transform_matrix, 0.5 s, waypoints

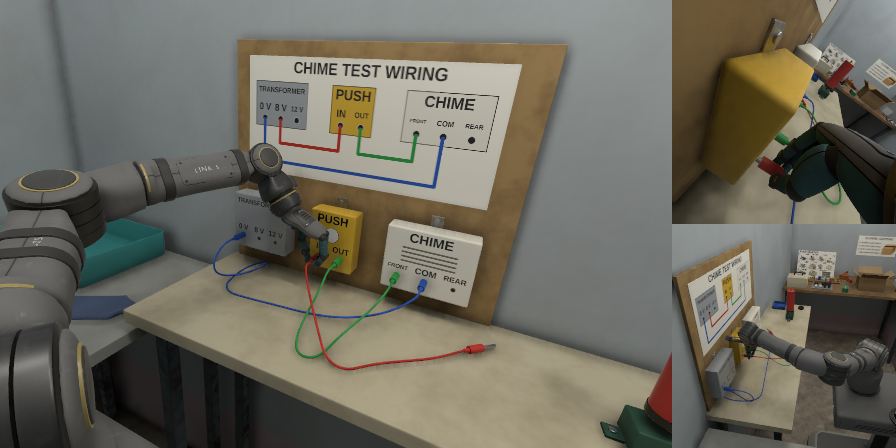R 557 5 943, 20 3 -98, -9 -99 -4, 5, tips 10 29 104, 17 48 106, 4 47 104. Base. Camera -17 -270 1243, 88 35 -33, 40 -91 9
matrix: 0.975 -0.089 0.204 0.557 -0.097 -0.995 0.025 0.005 0.201 -0.045 -0.979 0.943; gripper: 0.005; thumb: 0.010 0.029 0.104; index: 0.017 0.048 0.106; middle: 0.004 0.047 0.104
base: 0.000 0.000 0.000

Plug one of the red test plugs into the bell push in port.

matrix: 0.972 -0.080 0.221 0.573 -0.088 -0.996 0.027 0.005 0.218 -0.046 -0.975 0.943; gripper: 0.000; thumb: 0.016 0.059 0.088; index: 0.016 0.023 0.094; middle: 0.004 0.037 0.099
